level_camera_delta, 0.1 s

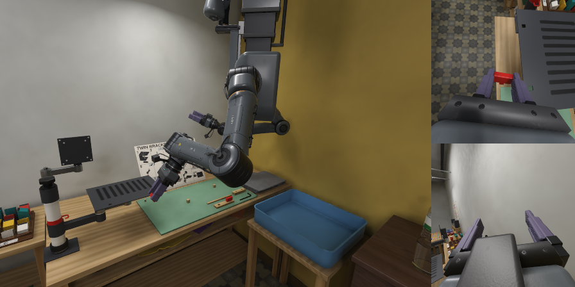R -135 183 1350, -91 -39 11, 14 -6 99, 94. L -234 427 783, -54 80 -26, -44 0 90, 39. Base. Camera 1394, 1 26 97, 100 -2 0

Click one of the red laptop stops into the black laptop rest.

R500500500 L492498495499507502461 B500500500
